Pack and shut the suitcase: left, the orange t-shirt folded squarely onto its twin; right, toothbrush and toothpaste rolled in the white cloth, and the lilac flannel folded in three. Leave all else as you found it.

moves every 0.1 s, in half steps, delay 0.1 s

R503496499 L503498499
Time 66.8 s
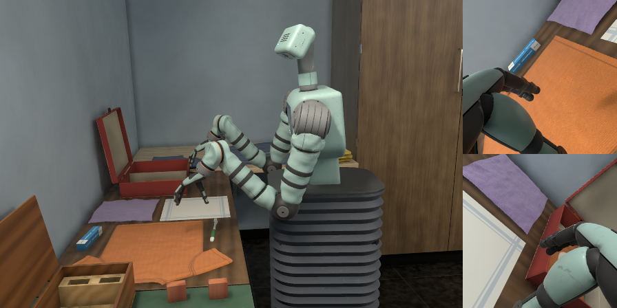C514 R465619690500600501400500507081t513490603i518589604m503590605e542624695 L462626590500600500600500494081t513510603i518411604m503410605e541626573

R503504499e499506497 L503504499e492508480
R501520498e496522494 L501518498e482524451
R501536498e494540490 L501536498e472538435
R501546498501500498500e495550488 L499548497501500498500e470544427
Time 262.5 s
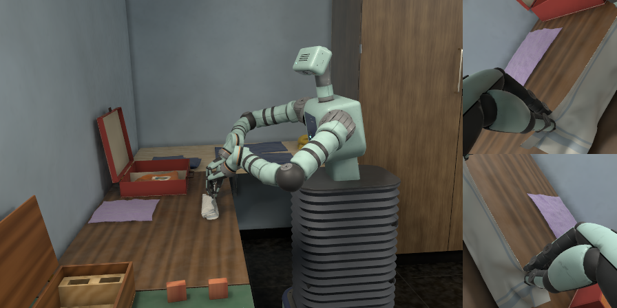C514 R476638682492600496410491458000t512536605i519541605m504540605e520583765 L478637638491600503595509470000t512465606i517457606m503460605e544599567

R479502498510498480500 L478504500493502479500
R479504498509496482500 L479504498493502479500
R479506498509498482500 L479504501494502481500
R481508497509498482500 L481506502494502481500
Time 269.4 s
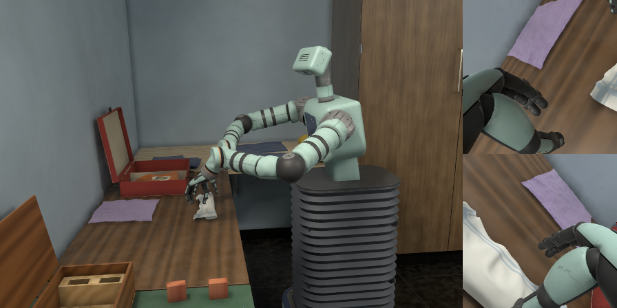C514 R469643663500600500400500491079t513494605i518585606m503585605e512583737 L465635616500600500596500471032t513483604i517438605m504438605e545590561

R504512500 L507496490
R504510502500502500500 L505496494
R504504502
L504496502
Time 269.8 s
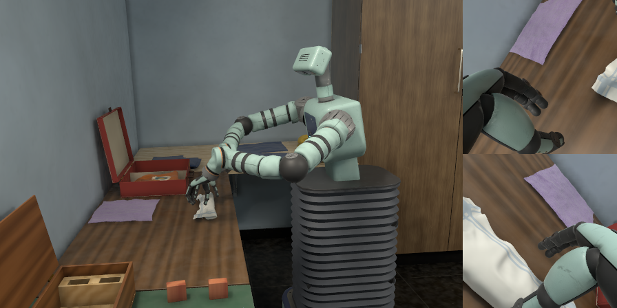C514 R469646662500600501400500493079t513494605i518585606m503585605e513585735 L466635613500600500596500472032t513483604i517438605m504438605e547590560

hold
hold
L502496501
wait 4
R503506504
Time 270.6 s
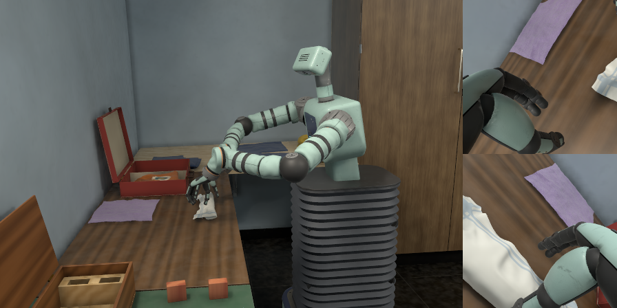C514 R469646662500600501400500493079t513494605i518585606m503585605e513585735 L466635613500600500596500472032t513483604i517438605m504438605e547589559

R501514503499500502500
R501522503
R501528503
R502524501497500501500
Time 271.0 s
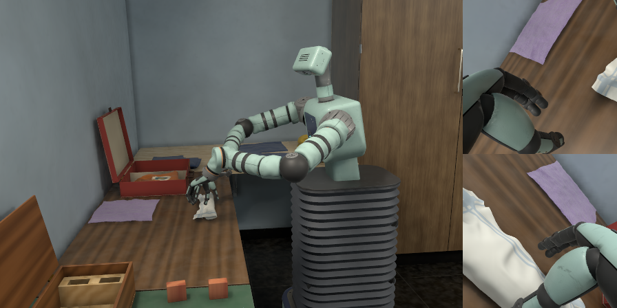C514 R469650663500600500400500493079t513494605i518585606m503585605e513587735 L466635613500600500596500472032t513483604i517438605m504438605e547589559

R502516501
R503508504
R503502504
hold
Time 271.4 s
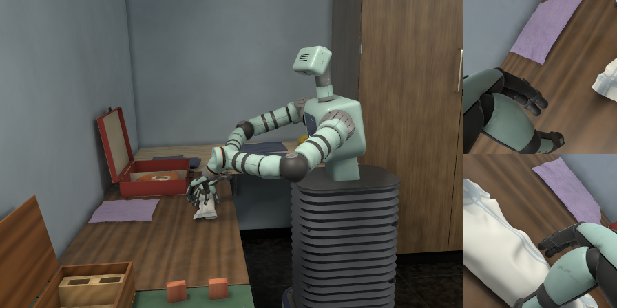C514 R469654663499600499400499493079t513494605i518585606m503585605e514590734 L466635613500600500596500472032t513483604i517438605m504438605e547589559

hold
R502496501501502498500t500503500i500499500m500497500
Rt500505500i500497500m500494500
Ri500496500
Rt500504500i500496500m500494501
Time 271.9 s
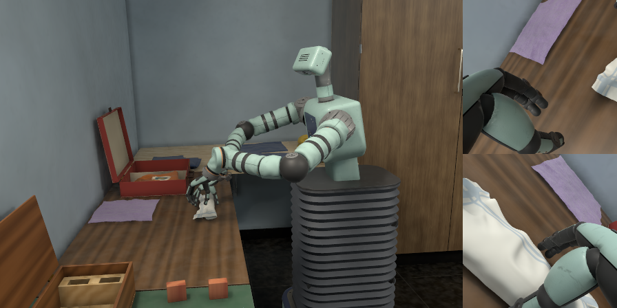C514 R469654663500600500400500494072t513498605i518583606m503581605e514590734 L466635613500600500596500472032t513483604i517438605m504438605e547589559

R504496502t500504500i500496500m500495501
Rt500504500i500496500m500495500
R504496500t500504500m500495500
Rt500504500i500497500m500495500
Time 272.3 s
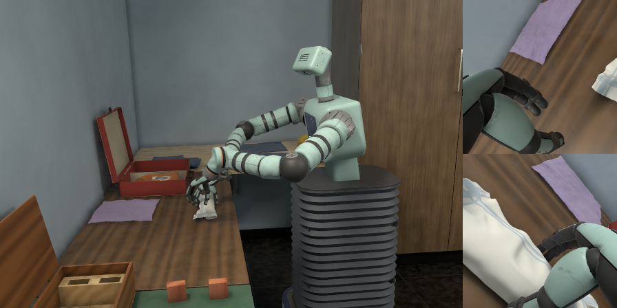C514 R469654662500600500400500494062t513502605i518578606m503575605e514590734 L466635613500600500596500472032t513483604i517438605m504438605e547589559

R505496503t500504500i500497500m500495500
Rt500504500i500497500m500495500
R504498502t500504500i500497500m500495500
R504498502t500504500i500497500m500495500
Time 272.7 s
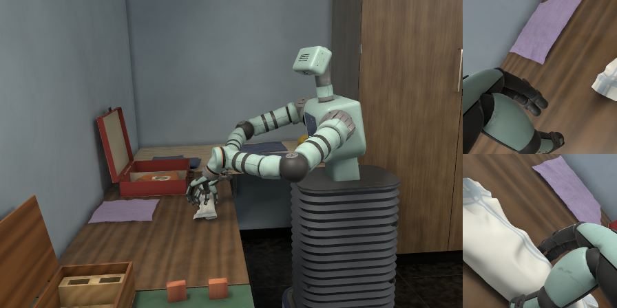C514 R470654662500600500400500494053t513506605i518574606m503569606e514590734 L466635613500600500596500472032t513483604i517438605m504438605e547589559

R505496503t500504500i500497500m500495500
R505496503t500504500i500496500m500494500
Rt500504500m500494500
R504498502t500504500i500496500m500494500
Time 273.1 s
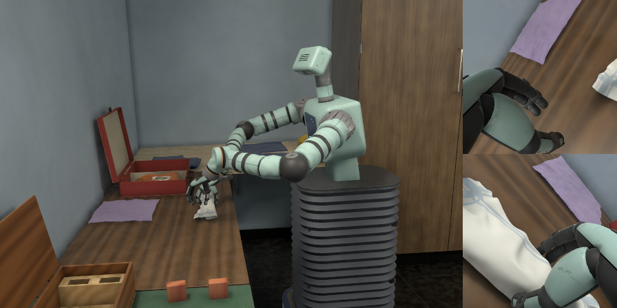C514 R471654662500600500400500494044t513511605i518571606m503563606e514590734 L466635613500600500596500472032t513483604i517438605m504438605e547589559

Rt500504500i500496500m500494500
Rt500504500i500496500m500494500
Rt500504500i500495500m500494500
Rt500505500i500495500m500494500
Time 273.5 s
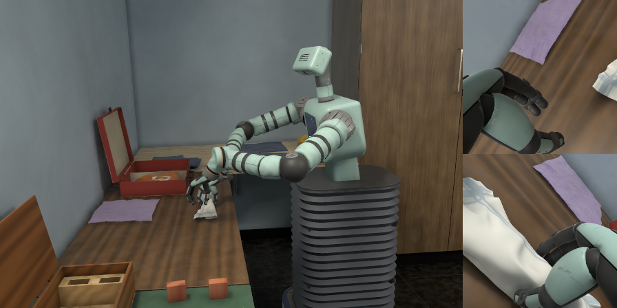C514 R471654662500600500400500494035t513514605i518566606m503556606e514590734 L466635613500600500596500472032t513483604i517438605m504438605e547589559

Ri500494500m500493499
Rt500506500i500494500m500494499
Rt500502499i500494499m500497498
Ri500493499
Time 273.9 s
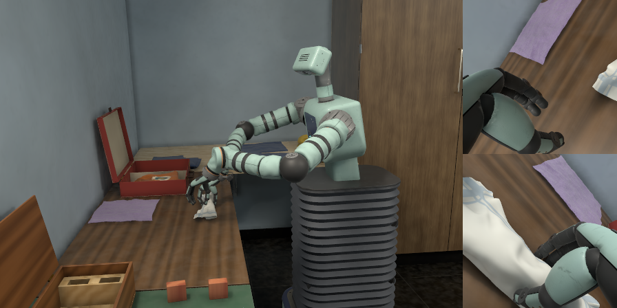C514 R471654662500600500400500494031t513514605i518559606m503556607e514590734 L466635613500600500596500472032t513483604i517438605m504438605e547589560

Ri500494500
Rt500502500
Rt500502500i500495500
Ri500493499
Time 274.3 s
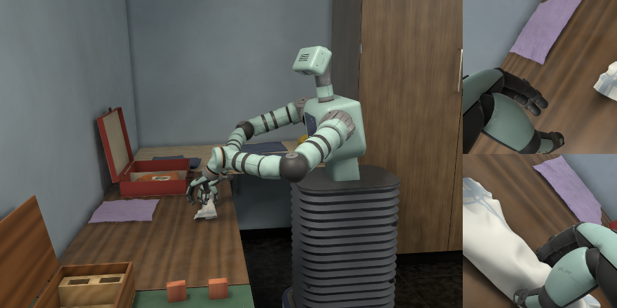C514 R471654662500600500400500494030t513513605i518555606m503555606e514590734 L466635613500600500596500472032t513483604i517438605m504438605e547589560

Ri500493500
Ri500496500
Rt500508499i499495498m500498499
Rt501513499i499492497m500496499
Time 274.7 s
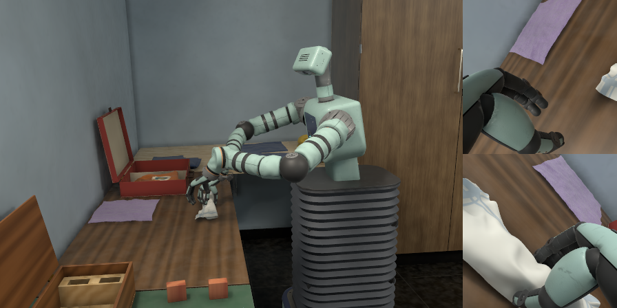C514 R471654662500600500400500494029t513511605i518553607m503554605e514590734 L466635613500600500596500472032t513483604i517438605m504438605e547589560

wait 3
Rt501513498
hold
hold
R503496504
hold
